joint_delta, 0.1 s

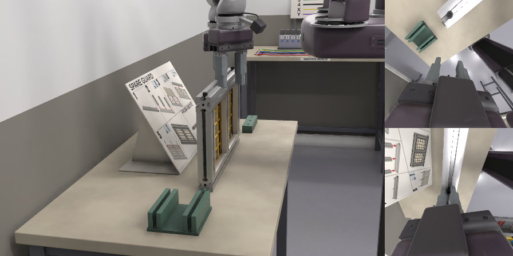R joints -31 25 37 93 -1 25 106, 380 4 273, 1 0 -100, -96 -28 0, 11. L joints 17 4 41 120 0 15 -64, 303 264 308, 0 0 -100, -73 -68 0, 40. Torso joints 965. Base. Camera 99 1432 537, 24 -93 -28, -97 -24 -3

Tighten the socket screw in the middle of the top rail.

R500503500495499504795489 B500500500
